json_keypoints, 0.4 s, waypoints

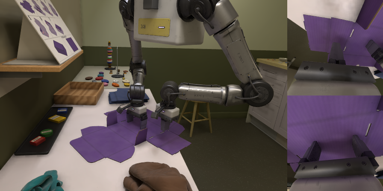R 116 -63 15, 0 0 -100, 11 -99 0, 90. L 107 139 76, 1 -5 -100, 7 -100 5, 0. Base. Camera 703 710 507, -60 -73 -33, -78 62 4
{"right": {"points": [116.1, -62.8, 134.8, 109.7, -8.0, 14.9, 122.3, -117.5, 14.8]}, "left": {"points": [106.1, 144.9, 195.4, 107.6, 129.0, 76.1, 106.1, 148.9, 75.1]}, "base": [0.0, 0.0, 0.000]}

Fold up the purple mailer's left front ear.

{"right": {"points": [116.2, -63.2, 128.0, 109.5, -8.7, 7.8, 122.4, -118.4, 8.1]}, "left": {"points": [7.9, 158.7, 151.6, 8.3, 148.5, 31.6, 6.8, 168.5, 31.6]}, "base": [-0.1, 0.1, 0.000]}
